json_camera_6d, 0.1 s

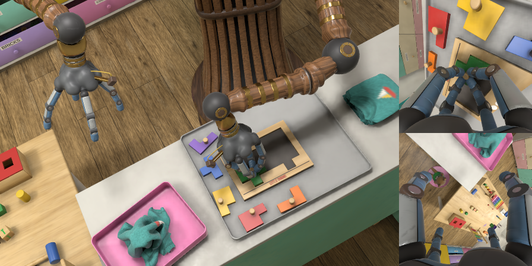R -344 -54 1378, -2 78 63, -90 26 -35, 195, tips 0 -110 179, 109 0 179, 0 109 179, -109 0 179. L 169 115 1473, 43 67 60, -90 26 35, 12, tips 0 19 177, 16 0 179, 0 -13 178, -15 0 179. Camera 2202, -16 -48 -86
{"right": {"position": [-0.344, -0.054, 1.378], "rotation": [0.433, 0.569, -0.699, -0.901, 0.260, -0.347], "gripper": 0.195, "thumb": [0.000, -0.110, 0.179], "index": [0.109, 0.000, 0.179], "middle": [0.000, 0.109, 0.179], "ring": [-0.109, 0.000, 0.179]}, "left": {"position": [0.169, 0.115, 1.473], "rotation": [-0.081, 0.694, -0.716, -0.901, 0.256, 0.350], "gripper": 0.012, "thumb": [0.000, 0.019, 0.177], "index": [0.016, 0.000, 0.179], "middle": [0.000, -0.013, 0.178], "ring": [-0.015, 0.000, 0.179]}}

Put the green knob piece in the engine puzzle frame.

{"right": {"position": [-0.345, -0.054, 1.378], "rotation": [0.433, 0.569, -0.699, -0.901, 0.259, -0.347], "gripper": 0.195, "thumb": [0.000, -0.110, 0.179], "index": [0.109, 0.000, 0.179], "middle": [0.000, 0.109, 0.179], "ring": [-0.109, 0.000, 0.179]}, "left": {"position": [0.170, 0.119, 1.476], "rotation": [-0.081, 0.693, -0.716, -0.902, 0.254, 0.349], "gripper": 0.000, "thumb": [0.000, 0.011, 0.173], "index": [-0.004, 0.002, 0.168], "middle": [0.000, -0.004, 0.173], "ring": [0.002, 0.000, 0.169]}}
